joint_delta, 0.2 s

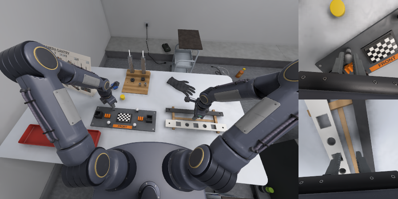R joints 27 32 12 123 -56 31 -42, 361 -288 88, 0 0 -100, 97 -26 0, 36. L joints 4 41 -6 109 -31 31 -26, 438 251 82, 1 0 -100, -70 -71 0, 20. Torso joints 537. Base. Head 0 58. Camera 41 0 786, 53 0 -85, 0 -100 0

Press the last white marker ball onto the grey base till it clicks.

R500500500500500500500500 L502512494504494485503490 B500500500 E500499
